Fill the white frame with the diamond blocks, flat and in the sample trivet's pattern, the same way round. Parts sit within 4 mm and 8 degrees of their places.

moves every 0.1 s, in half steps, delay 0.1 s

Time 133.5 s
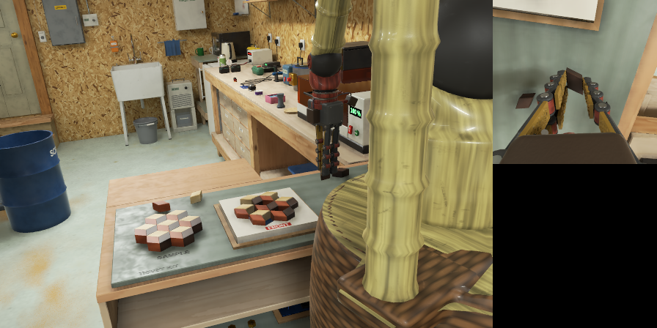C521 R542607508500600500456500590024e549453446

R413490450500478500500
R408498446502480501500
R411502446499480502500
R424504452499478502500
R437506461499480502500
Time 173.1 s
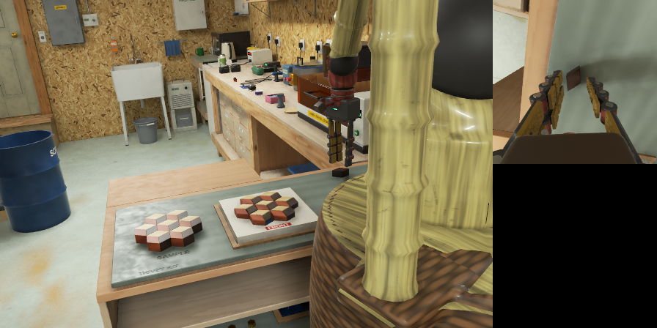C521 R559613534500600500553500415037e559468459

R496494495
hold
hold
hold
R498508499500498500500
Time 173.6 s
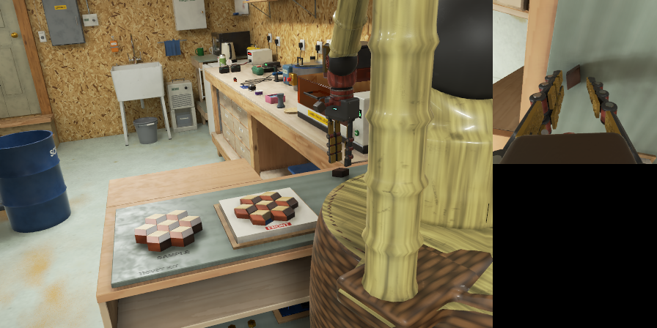C521 R559612533500600500553500415037e559468459

R496520499
R497524498
R498518499502500501479
R499508497
R501502496
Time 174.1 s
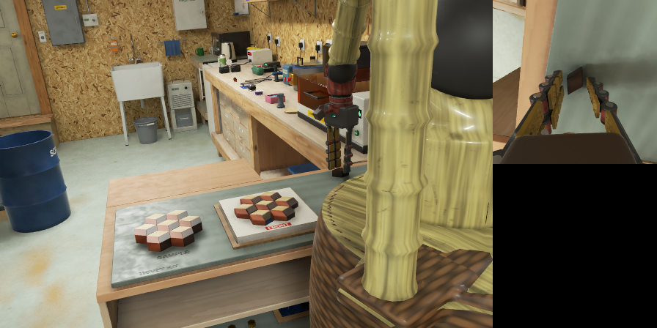C521 R558618534500600500554500416037e559471460

hold
hold
hold
hold
hold
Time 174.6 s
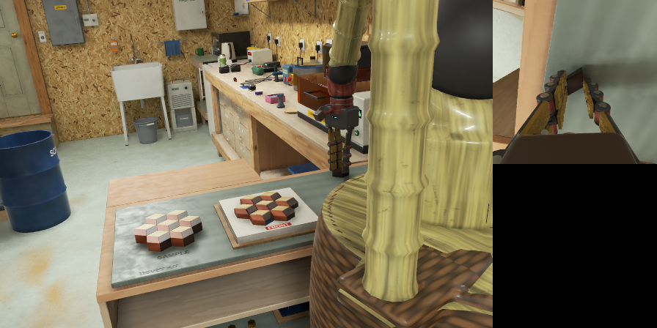C521 R559618534500600500554500416025e559472461

hold
R499480497
R498462496501498498500
R491448489501490498500
R483448476498480499500
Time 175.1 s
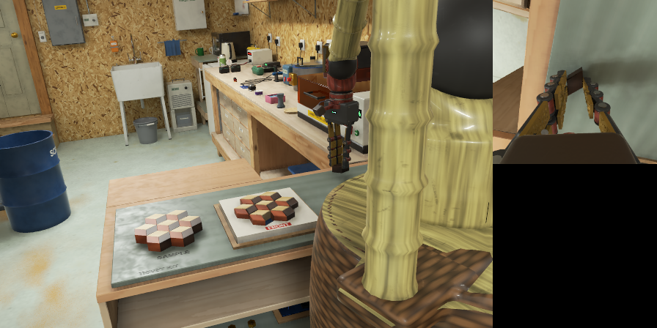C521 R558613533500600501555500417024e559469459

R470456462500472500500
R459470447499468502500
R446484431497464501500
R435490421498464499500
R432496416500464500500
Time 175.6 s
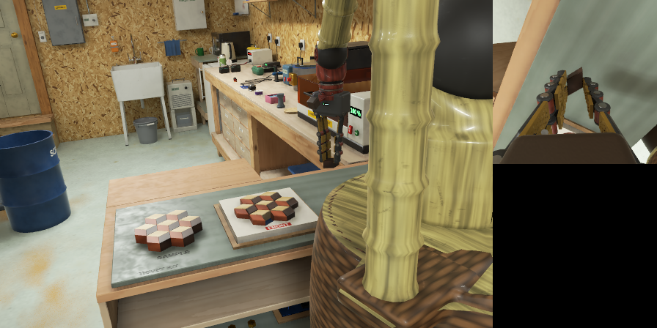C521 R548605520500600500577500436024e554458451

R433496414499464502500
R434498416497464501500
R435498418499464502500
R434498416499462502500
R433496414499462502500
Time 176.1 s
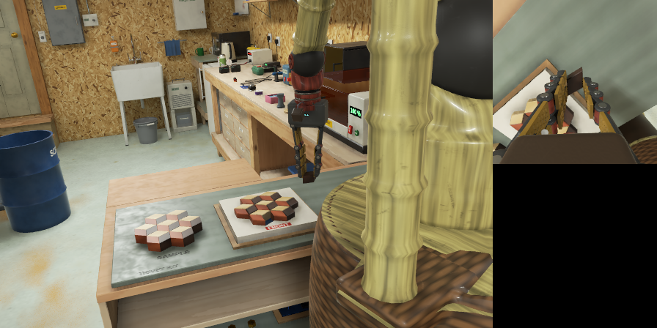C521 R529605497500600501594500466024e543449440

R432498416498464499500
R433498417498464499500
R433500417499464502500
R435502418499464502500
R445506428499464502500
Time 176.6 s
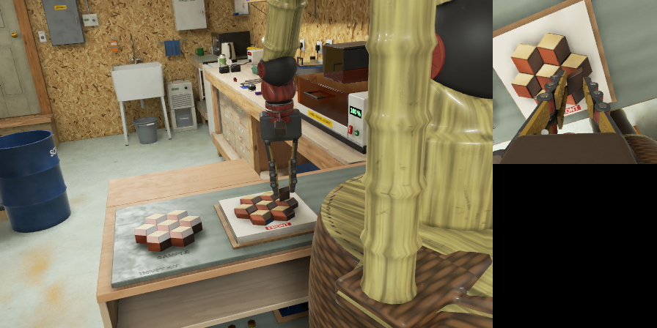C521 R511606474501600501600499501024e532444429

R455506442499466502500
R469506461498472503500
R483504476499480502500
R495500489499490502500
hold
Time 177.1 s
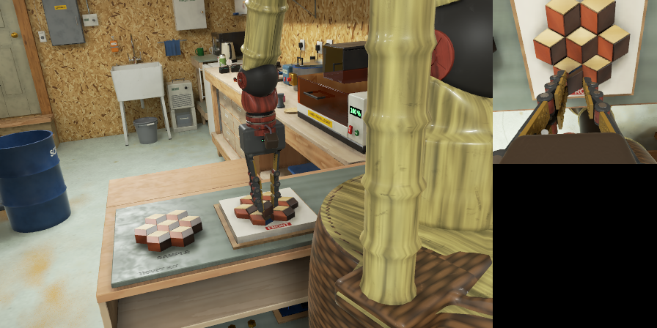C521 R502608462501600500596499526024e525443423

hold
R503496499500500500500
hold
R503498499
R503502502
R503508502
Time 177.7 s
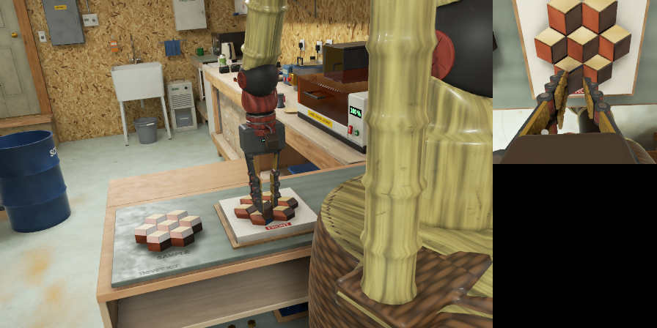C521 R502608462500600500596500527024e525443423

R503512502
R503514499
R503512499
R502512501
R501508503
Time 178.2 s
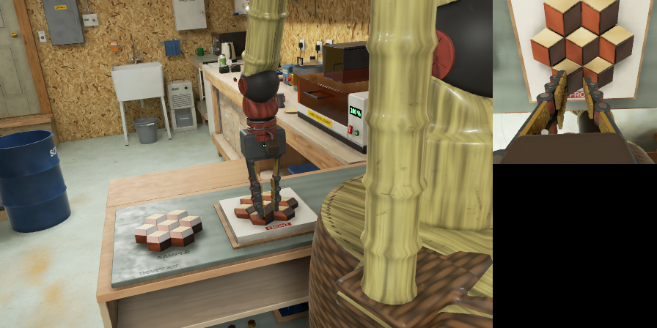C521 R502611463500600500596500527024e524446426

R501504498
R502500497
hold
R503498499
hold
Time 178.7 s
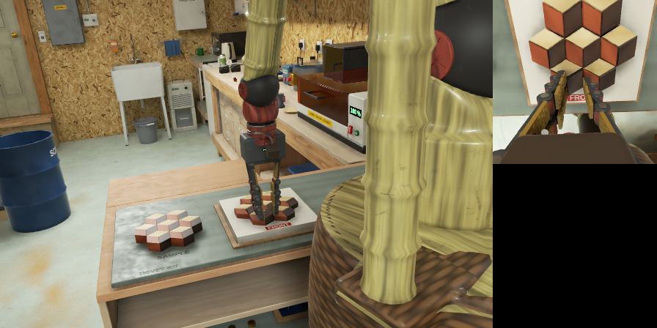C521 R502613463500600500596500527024e523447427

hold
hold
R503496499
R504496501
hold
hold
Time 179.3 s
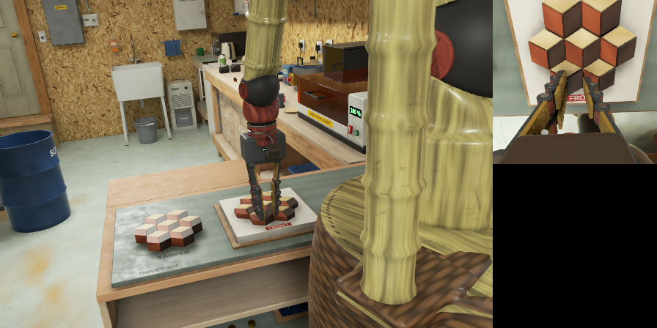C521 R502613463500600500596500527024e523447427

R503498499
hold
R503498499500500500510
R503496499500500500505
hold
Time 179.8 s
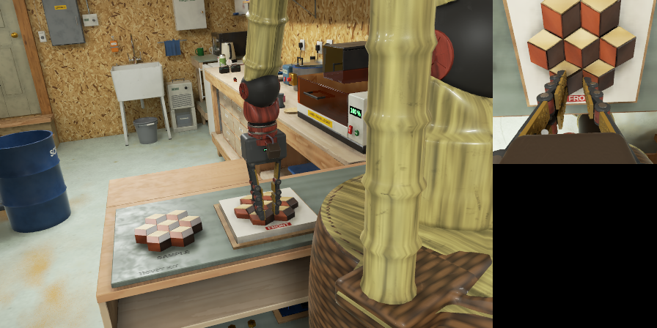C521 R502613464500600500596500527024e523448427

hold
R502498497
hold
hold
hold
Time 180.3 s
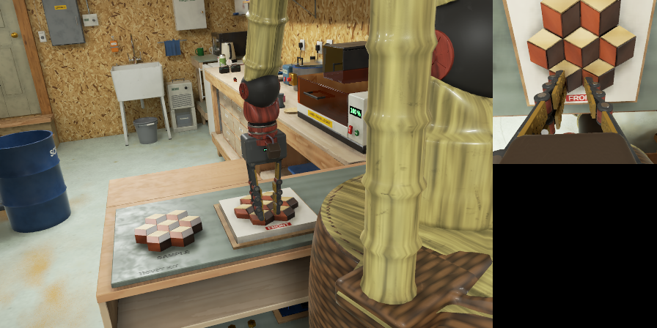C521 R502613463500600500596500527030e523448427

R503486499
R503470499500500500540
R503448499500500500540
R501428498500500500540
R501408498500500500540
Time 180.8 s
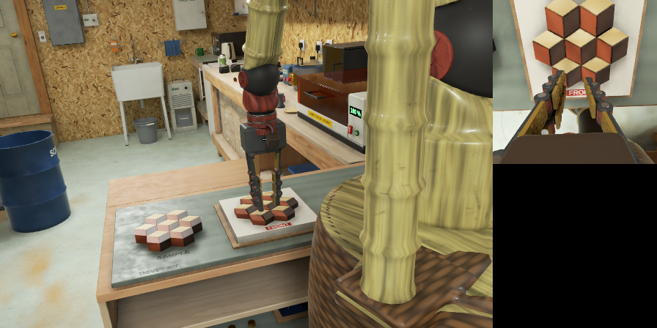C521 R502605464500600500596500527030e525443424

R503394499500500500540
R503388499498500499540
R503390499498500499540
R502402501497500501540
R502418501497502501540
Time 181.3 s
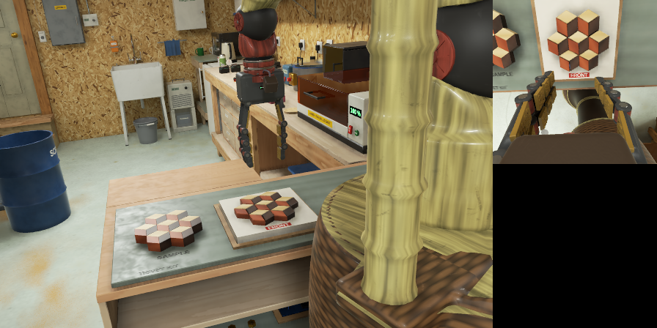C521 R502577463500600501596500527068e534427407

R502442501498502499540
R503462499498500499540
R501482498498500499540
R501494498500500500533
hold
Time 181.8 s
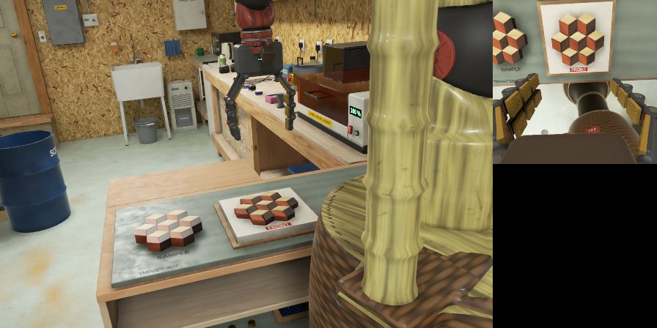C521 R502566464500600500596500526112e539422400

R504496498
hold
hold
hold
hold
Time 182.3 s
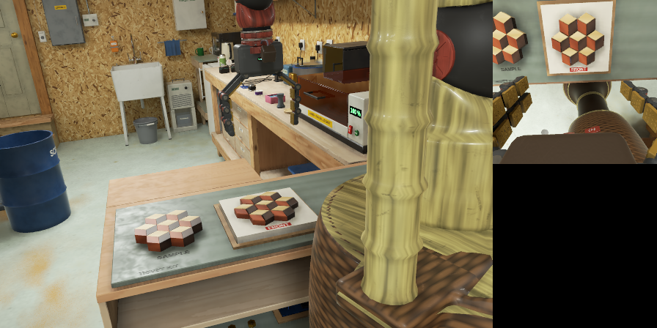C521 R502566463500600500596500527132e539422400

hold
hold
hold
hold
hold
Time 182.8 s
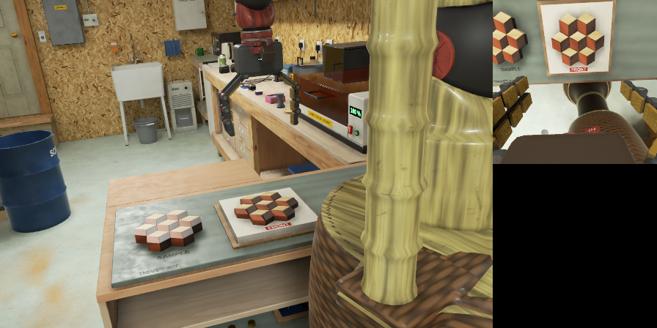C521 R502566463500600500596500526132e539422400

done
